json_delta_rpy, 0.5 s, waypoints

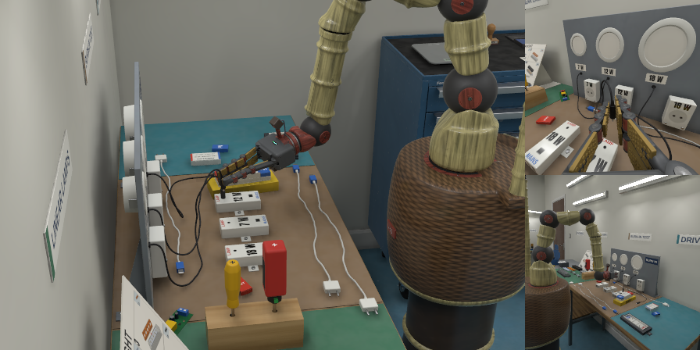R 623 -46 152, 90 38 -21, 41 -91 8, 11. Base. Camera 815 1536 982, -16 -87 -46, -98 18 0

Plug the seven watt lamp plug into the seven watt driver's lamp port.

{"arm": {"position": {"x": -13.7, "y": 10.9, "z": -77.5}, "rotation": {"roll": 7.1, "pitch": -5.9, "yaw": -5.5}, "grip": 0.00}, "base": {"forward": 0.0, "left": -0.1, "turn_left": 0.0}}
